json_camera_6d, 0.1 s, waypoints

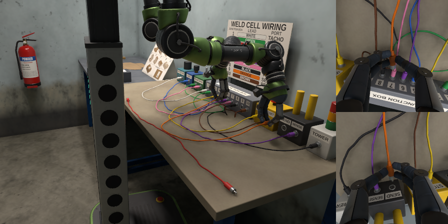R 360 32 913, -6 89 45, -35 -44 82, 8, tips 0 -16 144, 12 8 145, -12 10 145. L 232 -67 1157, 4 96 27, -50 -22 84, 7, tips 0 14 143, 12 -10 145, -12 -10 145. Base. Camera 436, 2 -93 -37
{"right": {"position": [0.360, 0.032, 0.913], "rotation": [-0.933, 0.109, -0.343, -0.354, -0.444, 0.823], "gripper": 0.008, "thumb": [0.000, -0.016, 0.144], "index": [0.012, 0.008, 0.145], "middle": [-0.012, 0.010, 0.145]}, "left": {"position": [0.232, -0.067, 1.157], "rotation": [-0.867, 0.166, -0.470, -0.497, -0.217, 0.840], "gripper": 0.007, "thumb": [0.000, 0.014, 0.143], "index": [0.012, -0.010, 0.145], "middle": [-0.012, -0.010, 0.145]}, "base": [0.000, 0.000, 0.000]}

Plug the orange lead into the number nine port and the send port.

{"right": {"position": [0.388, 0.043, 0.924], "rotation": [-0.915, 0.127, -0.382, -0.397, -0.440, 0.805], "gripper": 0.000, "thumb": [0.000, 0.012, 0.129], "index": [0.012, -0.013, 0.133], "middle": [-0.012, -0.011, 0.135]}, "left": {"position": [0.280, -0.045, 1.128], "rotation": [-0.922, 0.126, -0.367, -0.388, -0.315, 0.866], "gripper": 0.000, "thumb": [0.000, -0.012, 0.129], "index": [0.012, 0.011, 0.135], "middle": [-0.012, 0.011, 0.135]}, "base": [0.000, 0.000, 0.000]}
